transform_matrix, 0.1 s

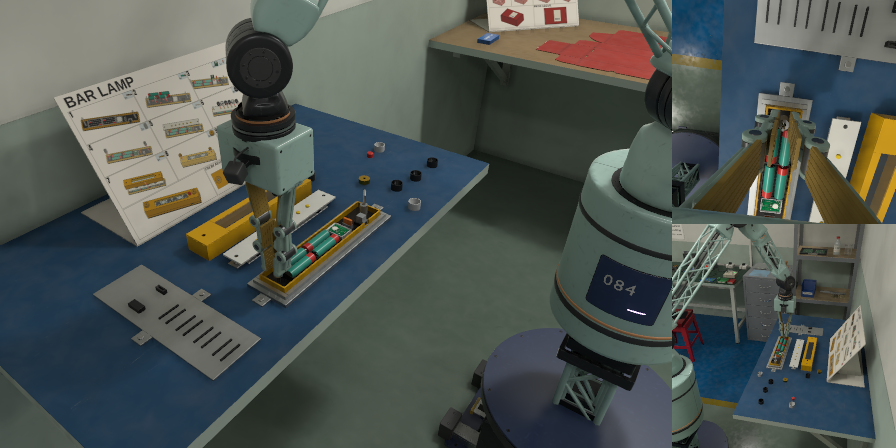R 560 -492 844, 0 0 -100, -1 -100 0, 14. Base. Camera 1061 3 1408, -66 -49 -58, -60 80 0
matrix: 1.000 -0.009 -0.002 0.560 -0.009 -1.000 0.004 -0.492 -0.002 -0.004 -1.000 0.844; gripper: 0.014
base: 0.000 0.000 0.000

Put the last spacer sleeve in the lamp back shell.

matrix: 1.000 -0.009 0.002 0.560 -0.009 -1.000 0.000 -0.492 0.002 0.000 -1.000 0.832; gripper: 0.008
